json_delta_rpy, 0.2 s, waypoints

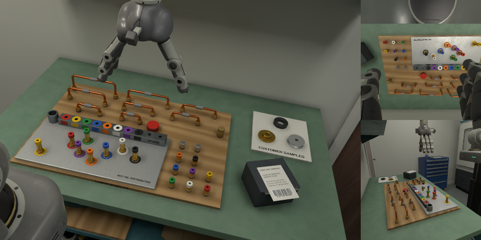R 476 -115 343, 0 0 -100, 0 100 0, 152, tips 0 -92 176, 30 90 178, 0 90 178, -30 90 178. Base. Camera -120 -318 758, 75 13 -65, 26 -96 9

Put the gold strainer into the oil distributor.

{"arm": {"position": {"x": 3.0, "y": -3.4, "z": 0.0}, "grip": 0.95, "thumb": {"thumb_x": 0.0, "thumb_y": 11.0, "thumb_z": 0.0}, "index": {"index_x": 0.0, "index_y": -11.0, "index_z": 0.0}, "middle": {"middle_x": 0.0, "middle_y": -11.0, "middle_z": 0.0}, "ring": {"ring_x": 0.0, "ring_y": -11.0, "ring_z": 0.0}}, "base": {"forward": 0.8, "left": 0.0, "turn_left": 0.0}}
